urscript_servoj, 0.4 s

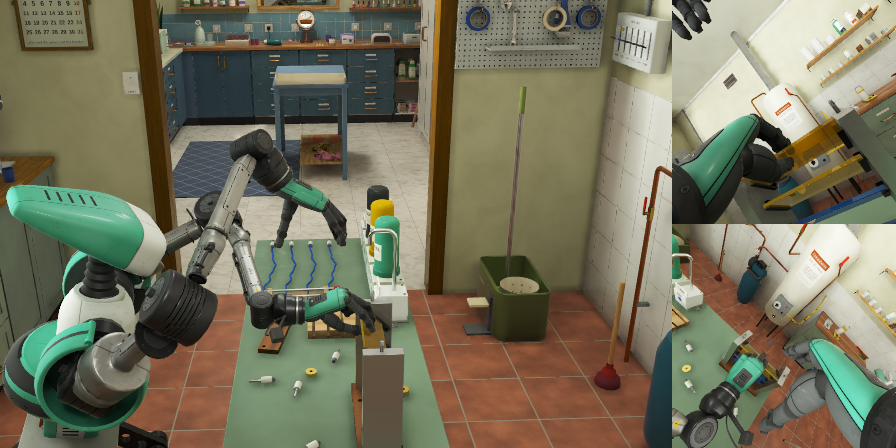R joints 152 33 -89 82 -80 99 -130, 484 -115 453, 0 0 -100, 100 0 0, 96, tips 15 -12 123, 21 106 124, 4 106 125, -13 107 122, -28 104 102. L joints 128 11 -111 104 19 -74 111, 603 -112 238, 76 -14 -63, -62 11 -78, 1, tips 15 -39 124, 24 -54 125, 6 -55 125, -10 -43 56, -22 -42 51. Torso joints 188. Base. Camera 252 -1363 984, 21 91 -37, 97 -23 -1
servoj([2.6501, 0.5837, -1.5611, 1.4362, -1.3904, 1.7363, -2.2733]) # right
rq_move(0) # right
set_thumb([0.015, -0.012, 0.123]) # right
set_index([0.021, 0.106, 0.124]) # right
set_middle([0.004, 0.106, 0.125]) # right
set_ring([-0.013, 0.107, 0.122]) # right
set_little([-0.028, 0.104, 0.102]) # right
servoj([2.2303, 0.1871, -1.9417, 1.8116, 0.3397, -1.2964, 1.9313]) # left
rq_move(254) # left
set_thumb([0.015, -0.039, 0.124]) # left
set_index([0.024, -0.054, 0.125]) # left
set_middle([0.006, -0.055, 0.125]) # left
set_ring([-0.010, -0.043, 0.056]) # left
set_little([-0.022, -0.042, 0.051]) # left
set_torso([0.188])
set_base([0.000, 0.000, 0.0000])

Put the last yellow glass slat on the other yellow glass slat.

servoj([2.6497, 0.5843, -1.5611, 1.4380, -1.3900, 1.7360, -2.2722]) # right
servoj([2.1986, 0.1663, -1.9650, 1.7631, 0.3066, -1.2726, 1.9497]) # left
rq_move(255) # left
set_thumb([0.018, -0.055, 0.118]) # left
set_index([0.022, -0.045, 0.122]) # left
set_middle([0.006, -0.047, 0.121]) # left
set_ring([-0.011, -0.043, 0.056]) # left
set_little([-0.021, -0.042, 0.051]) # left
